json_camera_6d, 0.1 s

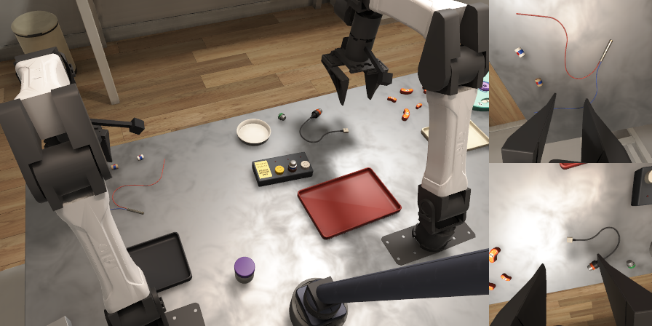R 274 -159 920, -4 68 73, -94 22 -26, 75. L -301 6 815, -4 65 75, -12 75 -65, 41. Camera 719, 1 -64 -77
{"right": {"position": [0.274, -0.159, 0.920], "rotation": [0.337, 0.698, -0.632, -0.941, 0.221, -0.257], "gripper": 0.075}, "left": {"position": [-0.301, 0.006, 0.815], "rotation": [0.992, 0.114, -0.046, -0.116, 0.747, -0.654], "gripper": 0.041}}

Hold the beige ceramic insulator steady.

{"right": {"position": [0.273, -0.159, 0.920], "rotation": [0.337, 0.698, -0.632, -0.941, 0.221, -0.257], "gripper": 0.075}, "left": {"position": [-0.306, 0.001, 0.834], "rotation": [0.999, 0.008, 0.046, 0.024, 0.755, -0.655], "gripper": 0.036}}
